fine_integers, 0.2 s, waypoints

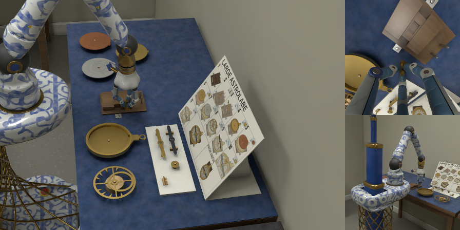R 431 10 78, 1 -1 -100, 99 13 1, 6, tips 0 -12 146, 10 5 147, -9 5 146. Base. Camera 265 -1357 1266, 18 72 -67, 98 -19 6
43137,981,7778,20688,23528,4,567,0,-1177,14634,957,504,14689,-859,498,14643,0,0,0

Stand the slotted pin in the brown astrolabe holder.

41159,6082,7755,21456,22949,2,0,0,-616,14362,310,36,14345,-149,45,14205,0,-1,1
